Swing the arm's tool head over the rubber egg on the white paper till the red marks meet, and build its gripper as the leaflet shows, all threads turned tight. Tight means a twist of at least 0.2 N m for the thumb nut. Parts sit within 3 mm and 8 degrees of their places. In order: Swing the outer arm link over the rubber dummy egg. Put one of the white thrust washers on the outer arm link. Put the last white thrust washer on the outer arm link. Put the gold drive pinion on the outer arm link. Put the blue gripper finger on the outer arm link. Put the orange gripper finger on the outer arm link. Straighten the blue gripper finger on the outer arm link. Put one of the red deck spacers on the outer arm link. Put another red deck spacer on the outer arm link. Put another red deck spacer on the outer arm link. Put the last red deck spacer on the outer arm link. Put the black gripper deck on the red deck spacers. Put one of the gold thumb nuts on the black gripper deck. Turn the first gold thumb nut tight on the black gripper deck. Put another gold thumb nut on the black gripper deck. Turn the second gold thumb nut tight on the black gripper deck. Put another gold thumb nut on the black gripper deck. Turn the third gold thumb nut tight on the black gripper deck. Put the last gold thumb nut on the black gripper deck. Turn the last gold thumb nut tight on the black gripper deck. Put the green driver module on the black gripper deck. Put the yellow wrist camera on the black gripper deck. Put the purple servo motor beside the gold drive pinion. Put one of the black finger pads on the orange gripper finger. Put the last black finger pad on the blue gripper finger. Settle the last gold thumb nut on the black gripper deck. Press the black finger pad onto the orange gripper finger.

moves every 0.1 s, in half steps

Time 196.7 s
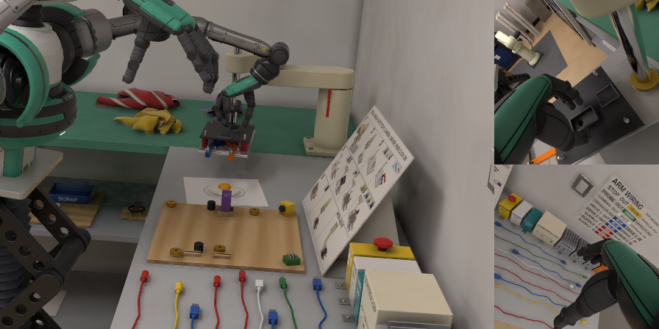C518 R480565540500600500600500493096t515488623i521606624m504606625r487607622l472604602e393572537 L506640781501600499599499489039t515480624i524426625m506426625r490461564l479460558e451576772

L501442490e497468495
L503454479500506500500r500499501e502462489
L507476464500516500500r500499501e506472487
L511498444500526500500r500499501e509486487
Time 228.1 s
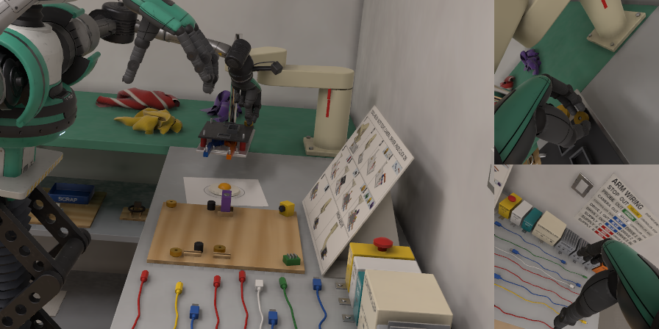C518 R480565540500600500600500493096t515488623i521606624m504606625r487607622l472604602e393572537 L516643796501600500472500404017t520470624i523439625m506437625r490460560l478461555e425584789

L499498504498474499500t499502500i500498500m500498500
L499498504498448499500t499504500i500495500m500495500
L500498503499426502500t497506500i500492500m500494500r500500502l501500502e567478471
L502500501499412502500t495506501
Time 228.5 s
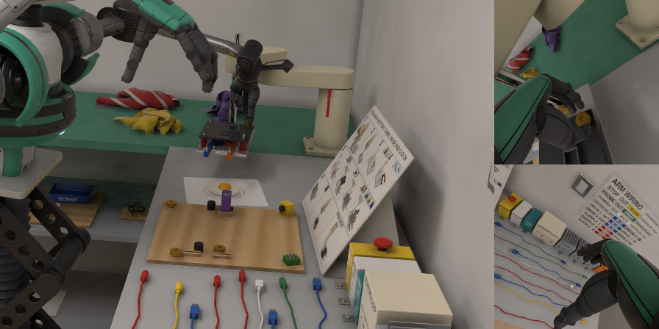C518 R480564540500600500600500493096t515488623i521606624m504606625r487607622l472604602e393572537 L515643797502600499513499401028t518475624i524433625m505432625r490460562l479461556e432581785

L503498500502404501500t495505501m501497500r500500502l500500502
L500500500502404501500t498501500i500498501r500500502l500500502
L500498500499404502500r500500502
L500498500499406502500r500500502l500500502
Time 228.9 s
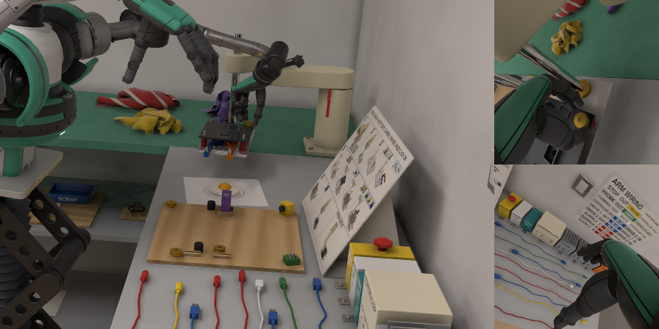C518 R480565540500600500600500493096t515488623i521606624m504606625r487607622l472604602e393572537 L516643797501600499575499433033t515478624i524430626m506430625r490460564l479461558e449581775

L500500500500414500500t500499500r500500502
L500500500500426500500
L500500500500452500500
hold
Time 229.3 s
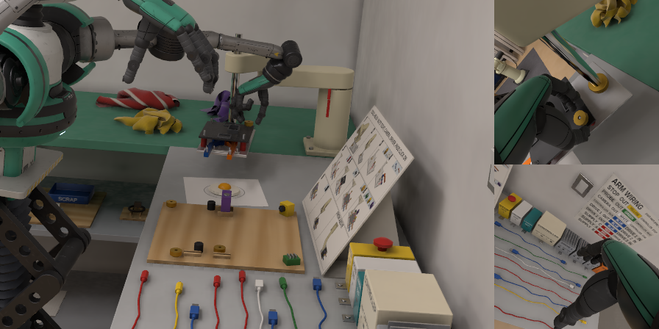C518 R480565540500600500600500493096t515488623i521606624m504606625r487607622l472604602e393572537 L516643796501600500596499472032t515477624i524430626m506430625r490460566l478461559e461586762

hold
L497498503
hold
Lt500499500i500503500m500502500
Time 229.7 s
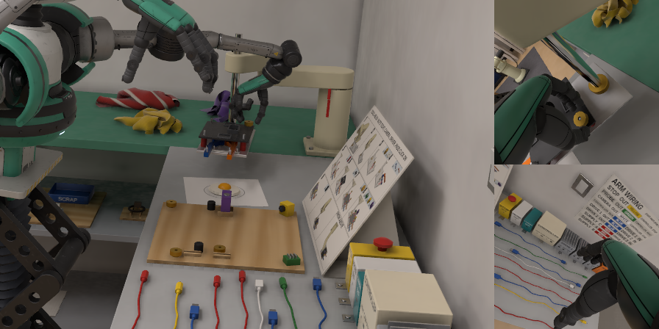C518 R480565540500600500600500493096t515488623i521606624m504606625r487607622l472604602e393572537 L516643797501600500596499472032t515477624i524430626m506430625r490460566l478461559e461586762

Lt500495500i500506500m500505500
L500502500i500506500m500505500
Lt500495500i500505500m500505500
L500502500t500496500m500504500
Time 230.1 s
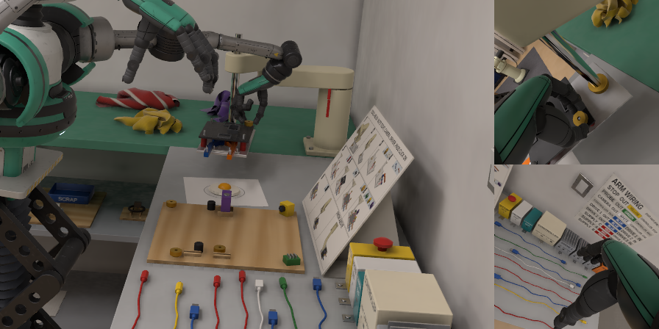C518 R480565540500600500600500493096t515488623i521606624m504606625r487607622l472604602e393572537 L516643796501600500596499472021t515472624i524437626m506435625r490460566l478461559e461586762

Lt500498499i500502499m500502499
L500500500500502500500t501491497i499506498m500505498r500499499l501500499
L500500500500522500500t501484495i499508497m499508496r500500497l501500497
L499500502500550500500t501482494i499509497m499509496
L499498502500574500500r500500497
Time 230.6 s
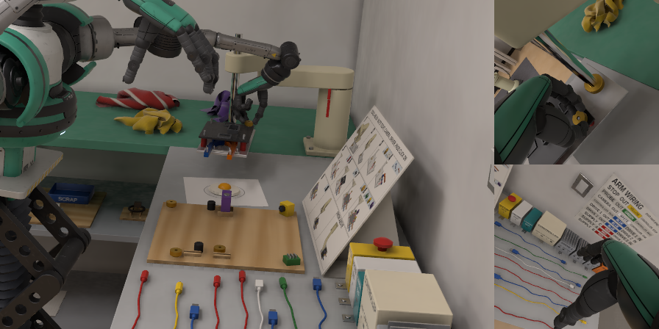C518 R481565540500600500600500493096t515488623i521606624m504606625r487607622l472604602e393572537 L516643797501600500590499456015t516469623i523440624m506437624r490460563l479461557e457584767

L497498500500588500500r500500497l501500498e435472563
L497500500500594500500t500484495i499506498l501499498
L497500500500594500500t499485496i499504499r500500497l501499498
L496500502500596500500t498486496m501507498r500500497l500500498
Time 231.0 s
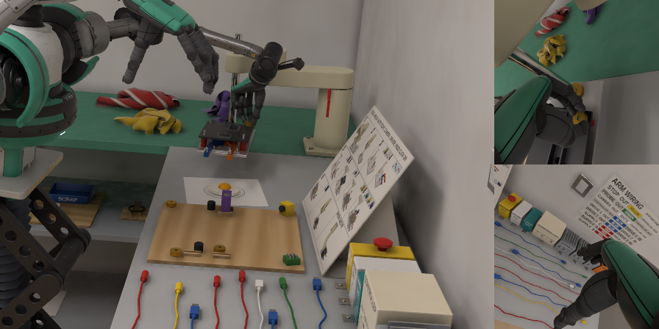C518 R480565540500600500600500493096t515488623i521606624m504606625r487607622l472604602e393572537 L516643796502600500544499410014t517468623i524442624m505438624r490460560l479460555e443580779

L496500502502596501500t498488496i499503499m501506498l500500498
L496500502502586501500t497489497i499503499m500505498r500499498l500500498
L496502502500574500500t497492498i499502500m500504499
L495502503500550500500t499497499i500501499m500502499r500499500l501500500
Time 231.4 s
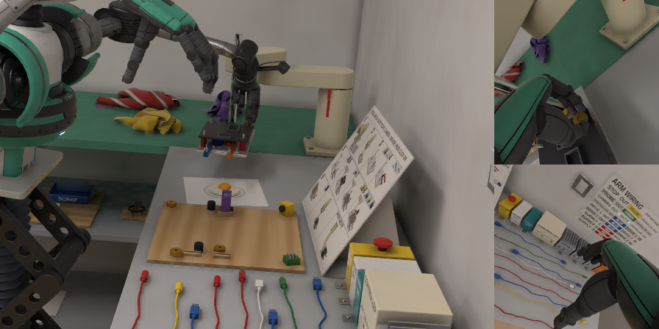C518 R480565540500600500600500493096t515488623i521606624m504606625r487607622l472604602e393572537 L516643796501600500482500402015t517469624i524441625m506437625r491459558l479460552e428583788

L496500505500524500500t500500499i500501500m501500500r500501501l500500501
L496500505500504500500t500501500i500500499m500499500
L497498503500496500500t499501500i500499500m500498500
L497498503500474500500t499502500i500498500m500497500
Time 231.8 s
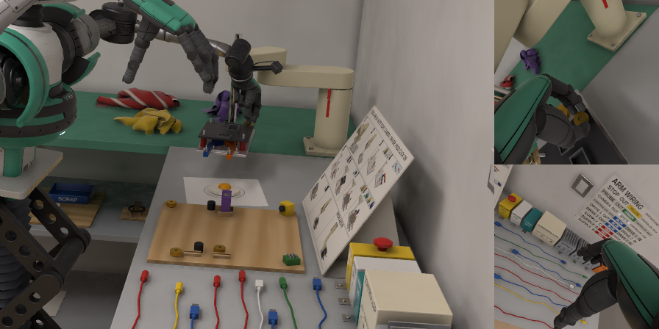C518 R480565540500600500600500493096t515488623i521606624m504606625r487607622l472604602e393572537 L516643796501600500473500404018t518471624i524440624m506436625r491460559l479460553e425584789

L497498503500448500500t499504500i500495500m500495500e547480482
L500500503500424500500t497506500i500491500m500495500r500500502l500500502
L502498501500412500500t497506500m500496500r499499505
L503500500499406502500t498503500i500495501l501502503
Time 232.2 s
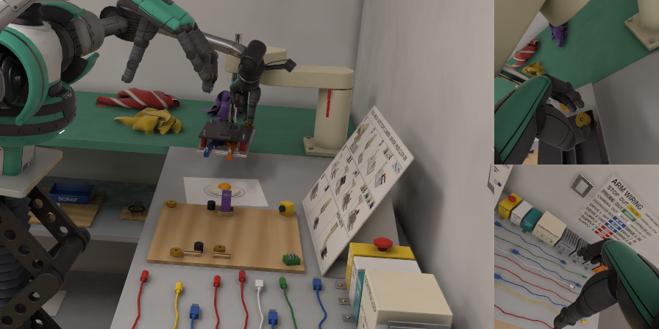C518 R480565540500600500600500493096t515488623i521606624m504606625r487607622l472604602e393572537 L516643797502600500522499403030t516477624i524432624m506431625r490460561l478460555e437580783

L502500501499404502500l501502503
L500500500499404502500r500500502
L500498500500406500500t500498500i500501500m500501500r500500503l500499503
L500498500500414500500t500496500i500505500m500505500r500500502
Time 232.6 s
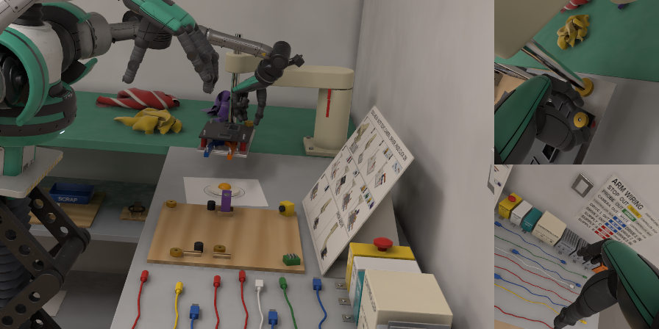C518 R480565540500600500600500493096t515488623i521606624m504606625r487607622l472604602e393572537 L516643797502600500580498440032t515477624i524430625m506430625r490460565l479462558e452582771

L500500500499426502500
L500502500499452502500t499497500i500505500m500505500
L499502502t499497500i500504500m500504500
Lm500501500
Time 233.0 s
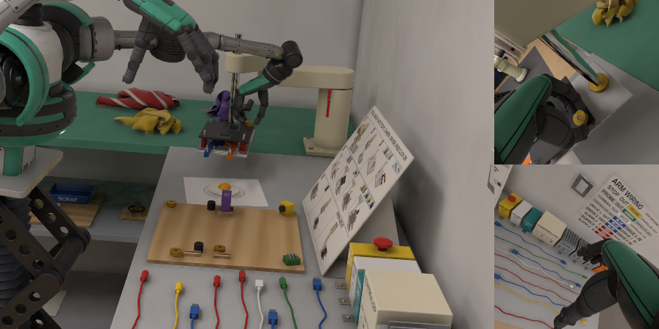C518 R481565540500600500600500493096t515488623i521606624m504606625r487607622l472604602e393572537 L516643796501600499596499473023t515473624i524436625m506435625r490460566l479461559e461587761

Lt500497501m500499500
L500500503501524498500t500497501m500499500
L500500500503552500500t501495499i499503499m500504499
L497500500500574500500t501486496i498507498m500509497r500500497l500500498e444466565
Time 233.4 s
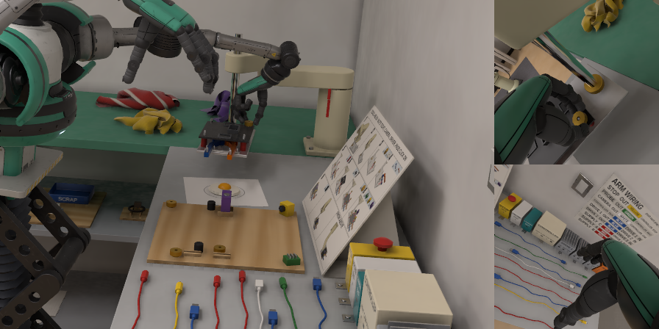C518 R480565540500600500600500493096t515488623i521606624m504606625r487607622l472604602e393571537 L516643797501600500590499456020t515471625i524438625m506435625r490460566l479461559e457584767

L497500500500586500500t502481493i498510497m499511496
L497500500500592500500t500485495i499506498m499508497r500500497l501500497
L497500500500596500500t498486496i500505499m500507498r500500497
L497500500500596500500t496489497l501499498
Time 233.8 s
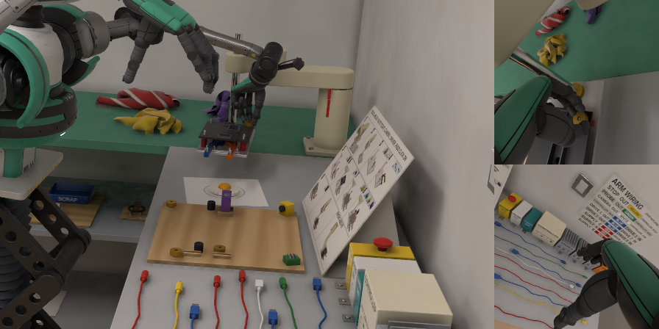C518 R480565540500600500600500493096t515488623i521606624m504606625r487607622l472604602e393572537 L516643796501600500544499410014t519469624i523441624m506438625r490460563l479461557e443580779

L496500502500594500500t495490497i500504499m500505499r500500497l500500498
L496500502502586501500t494492498i499503499m500504499r500500497l500500498
L496500502503576500500t495494498i499502499m500503499l500500498
L496500502501550498500t498498499i500501499m500501499r500499500l500499500
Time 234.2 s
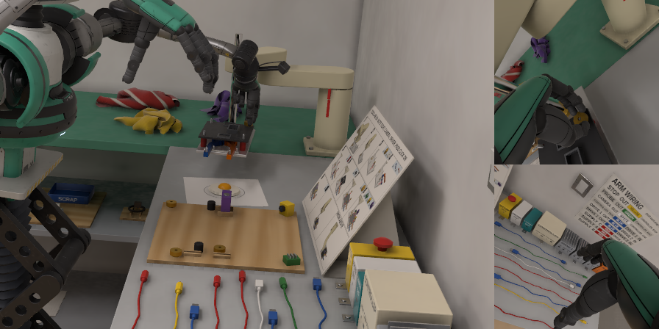C518 R480565540500600500600500493096t515488623i521606624m504606625r487607622l472604602e393572537 L516643796501600500482500402015t518470624i523441625m506438626r490460559l479460554e427583788

L496500502500522500500t501500500i501500500m500500499r500500502l500500501
L497500503t501501500i500499500m500499500
L499498504500496500500t500502500i500499500m500499500
L499496504500474500500t500502500i499498500m500498500
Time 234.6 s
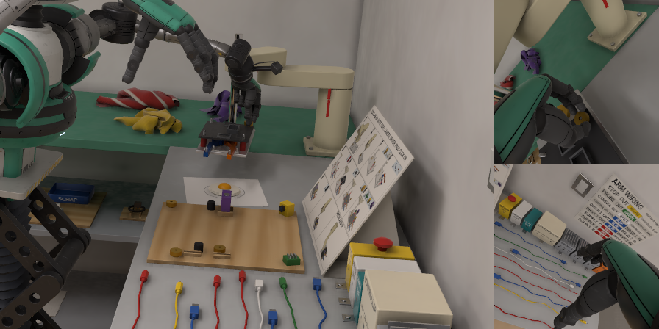C518 R480565540500600500600500493096t515488623i521606624m504606625r487607622l472604602e393572537 L516643796501600500473500404019t519472624i524439625m506437625r490460561l478460555e425584789

L499498502500448500500t499504500i500495500m500495500l501500501e548480481
L502498501500424500500t498506500i500491500m500493500r500500502l501500502
L502498501500412500500t497505500l500500502
L500502500499406502500t497502500r500500502
